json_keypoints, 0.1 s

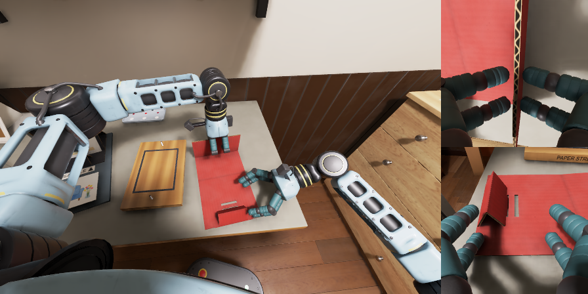R 328 -20 30, -38 81 -45, 91 42 0, 75, tips 19 -46 131, 19 45 131, -19 46 131, -19 -46 131. L 464 108 50, -7 -4 -100, 90 43 -8, 11, tips 19 15 109, 19 -12 109, -19 -12 109, -19 13 109. Base. Head 13 50. Camera 127 18 470, 63 15 -76, 23 -97 0
{"right": {"points": [373.4, -117.2, 83.7, 284.8, -40.4, 29.8, 370.8, 0.0, 29.8], "thumb": [18.6, -45.9, 131.3], "index": [18.6, 45.3, 130.9], "middle": [-18.6, 45.7, 131.1], "ring": [-18.6, -45.9, 131.2]}, "left": {"points": [472.6, 112.7, 169.2, 477.7, 114.9, 48.3, 449.8, 101.4, 50.9], "thumb": [18.6, 14.8, 108.9], "index": [18.6, -12.5, 109.0], "middle": [-18.6, -11.7, 109.1], "ring": [-18.6, 12.9, 109.3]}, "base": [0.0, 0.0, 0.000], "head": [0.231, 0.867]}

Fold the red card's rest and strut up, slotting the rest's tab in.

{"right": {"points": [372.8, -117.1, 76.5, 284.1, -40.7, 22.0, 370.5, -0.3, 21.6], "thumb": [18.6, -46.0, 131.3], "index": [18.6, 45.5, 130.8], "middle": [-18.6, 44.1, 132.1], "ring": [-18.6, -46.2, 131.5]}, "left": {"points": [478.4, 115.0, 165.8, 483.1, 117.7, 45.2, 459.4, 106.2, 46.9], "thumb": [18.6, 15.0, 108.8], "index": [18.6, -7.4, 109.0], "middle": [-18.6, -6.7, 109.1], "ring": [-18.6, 15.5, 109.0]}, "base": [-0.1, 0.0, 0.000]}
